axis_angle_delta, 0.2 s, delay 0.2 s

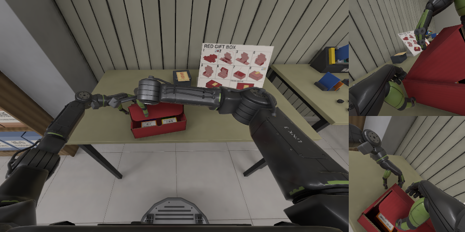R 506 143 933, 15 7 -99, 90 41 17, 74, tips 15 0 124, 21 90 125, 4 89 125, -13 90 122, -28 92 108. L 588 230 837, 0 -54 -84, -70 60 -39, 50, tips 15 -14 125, 21 -80 125, 4 -79 125, -13 -80 122, -27 -82 109. Base. Head 0 49. Camera 101 2 1332, 66 0 -75, 0 -100 0

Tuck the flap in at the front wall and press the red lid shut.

right position: -0.3 -0.2 -3.3; rotation: 0.38 -0.92 0.02 4.1; gripper: 5.7; thumb: 0.1 0.9 0.1; index: 0.0 0.0 0.0; middle: 0.0 0.0 0.0; ring: 0.0 0.0 0.0; little: 0.0 0.0 0.0
left position: 0.0 0.0 0.0; rotation: -0.04 0.01 -1.00 0.1; gripper: 5.0; thumb: 0.0 0.0 0.0; index: 0.0 0.1 0.1; middle: 0.0 0.0 0.0; ring: 0.0 0.0 0.0; little: 0.0 0.0 0.0
base: 0.0 0.0 0.0
head: 0.1 0.0
